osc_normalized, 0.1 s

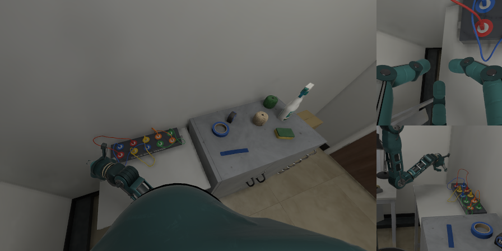R 428 333 184, 47 50 -73, -28 -70 -66, 30, tips 0 -23 153, 21 12 152, -20 12 153. Base. Camera 103 -17 811, 59 -14 -79, -23 -97 0

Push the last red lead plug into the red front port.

done
